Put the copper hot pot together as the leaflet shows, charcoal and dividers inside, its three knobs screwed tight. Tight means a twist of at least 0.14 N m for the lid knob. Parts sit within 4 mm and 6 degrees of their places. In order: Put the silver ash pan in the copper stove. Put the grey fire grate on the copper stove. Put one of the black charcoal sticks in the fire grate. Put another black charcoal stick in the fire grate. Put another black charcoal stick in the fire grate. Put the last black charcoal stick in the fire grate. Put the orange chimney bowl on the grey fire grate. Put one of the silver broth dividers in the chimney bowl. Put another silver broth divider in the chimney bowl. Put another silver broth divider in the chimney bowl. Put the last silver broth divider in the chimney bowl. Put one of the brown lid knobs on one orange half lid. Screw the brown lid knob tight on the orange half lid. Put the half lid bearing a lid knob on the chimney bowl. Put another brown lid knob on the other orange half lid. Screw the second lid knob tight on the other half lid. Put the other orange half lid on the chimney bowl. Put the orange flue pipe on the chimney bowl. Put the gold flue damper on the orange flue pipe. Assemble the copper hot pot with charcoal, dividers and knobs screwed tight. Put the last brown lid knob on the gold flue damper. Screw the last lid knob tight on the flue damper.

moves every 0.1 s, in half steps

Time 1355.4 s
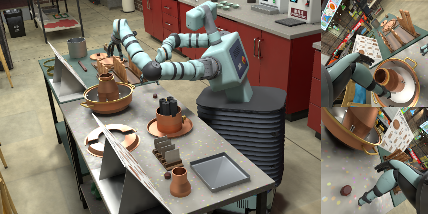C526 R470714769500600501405500532081t513489603i518589604m504590605e511672836 L431659733500600501565501424081t513511603i518411604m503410606e479656667

B492509500
hold
hold
hold
hold
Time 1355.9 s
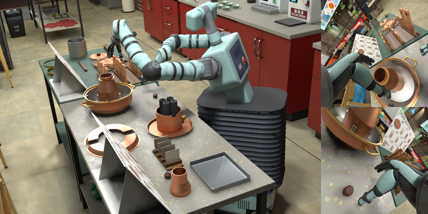C526 R469714769500600500405500532081t513489603i518589604m504590605e512672834 L430660734501600500565500424081t513511603i518411604m503410606e480656665

hold
hold
hold
hold
hold
